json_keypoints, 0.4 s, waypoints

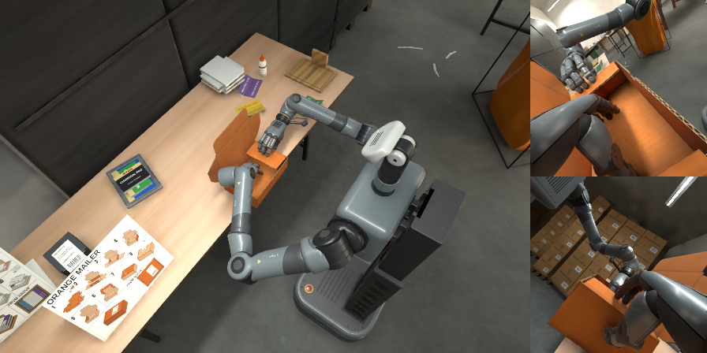R 538 -111 971, -2 65 -76, -3 76 65, 51, tips 17 15 123, 27 81 124, 6 83 124, -15 79 121. L 535 33 917, 2 -3 -100, -4 100 -3, 96, tips 16 10 122, 29 -106 123, 6 -106 125, -18 -107 121. Base. Camera 10 598 2237, 32 -40 -86, -82 -57 -4
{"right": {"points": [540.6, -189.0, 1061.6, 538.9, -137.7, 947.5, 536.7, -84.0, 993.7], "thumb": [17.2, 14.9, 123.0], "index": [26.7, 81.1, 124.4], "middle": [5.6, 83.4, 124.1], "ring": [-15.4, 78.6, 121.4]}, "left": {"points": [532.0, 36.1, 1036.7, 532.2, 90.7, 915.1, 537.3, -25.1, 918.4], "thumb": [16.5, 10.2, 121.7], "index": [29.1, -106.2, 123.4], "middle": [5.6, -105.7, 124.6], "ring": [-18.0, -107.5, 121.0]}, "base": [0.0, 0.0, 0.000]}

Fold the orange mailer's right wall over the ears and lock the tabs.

{"right": {"points": [546.7, -159.8, 1057.9, 554.7, -128.7, 939.6, 551.3, -84.0, 961.7], "thumb": [17.2, 19.9, 123.0], "index": [26.6, 74.5, 124.4], "middle": [5.6, 78.7, 124.4], "ring": [-15.3, 75.2, 120.4]}, "left": {"points": [532.6, 39.1, 1020.7, 529.4, 94.0, 899.3, 535.6, -21.8, 902.2], "thumb": [17.9, 8.3, 121.9], "index": [28.7, -105.4, 123.5], "middle": [5.6, -109.2, 124.3], "ring": [-18.1, -107.4, 121.0]}}
